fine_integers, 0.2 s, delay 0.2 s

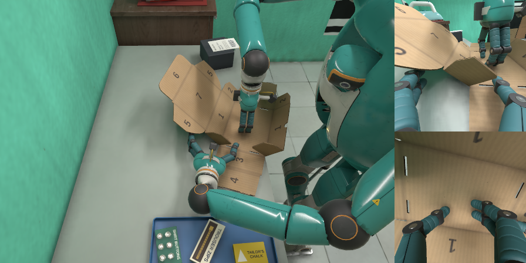R 348 -41 820, 1 0 -100, 7 100 0, 39, tips 0 -28 146, 12 28 147, -12 29 147. L 452 48 833, -18 -95 -24, -97 21 -13, 124, tips 0 69 145, 12 -73 145, -12 -72 146. Base. Camera 513 585 1500, -1 -65 -76, -100 1 0
34789,-4120,81962,1064,31319,8,3940,0,-2835,14566,1152,2758,14657,-1152,2871,14666,45205,4762,83266,11480,-15765,10501,12418,0,6926,14451,1152,-7253,14549,-1151,-7151,14602,0,0,0

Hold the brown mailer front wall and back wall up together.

34732,-4035,80946,1027,31309,-22,4624,0,-2546,14520,1151,4332,14895,-1151,3338,14799,44760,6759,83225,9888,-16469,8734,12610,0,10112,12671,1151,-10265,12805,-1151,-10211,12885,0,0,0
